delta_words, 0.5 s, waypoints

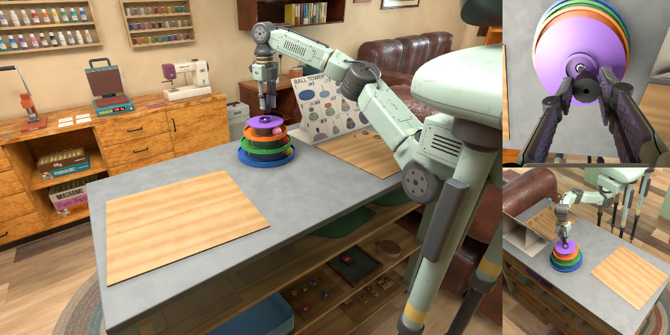R 43 303 1047, 1 100 0, 78 0 63, 30. Base. Camera 521, -3 48 87, 100 6 0

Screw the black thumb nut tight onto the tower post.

R left 4 down 10 away 1 tipaway 0 close 30 B500500500
